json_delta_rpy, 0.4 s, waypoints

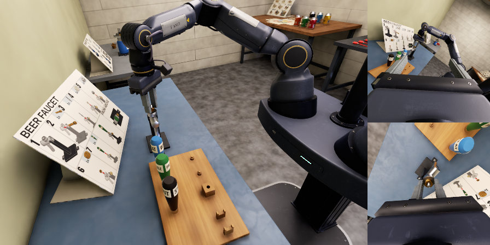R 561 -249 982, 0 0 -100, 70 71 0, 28. L 321 232 1192, 32 -95 -7, -84 -31 44, 110. Base. Camera 610 324 1320, -21 -78 -59, -95 31 -7

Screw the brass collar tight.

{"right": {"position": {"x": 0.2, "y": 0.1, "z": 0.1}, "rotation": {"roll": 0.0, "pitch": 0.0, "yaw": 3.7}, "grip": 0.11}, "left": {"rotation": {"roll": 0.0, "pitch": -0.1, "yaw": 0.0}}, "base": {"forward": 0.1, "left": 0.0, "turn_left": 0.0}}
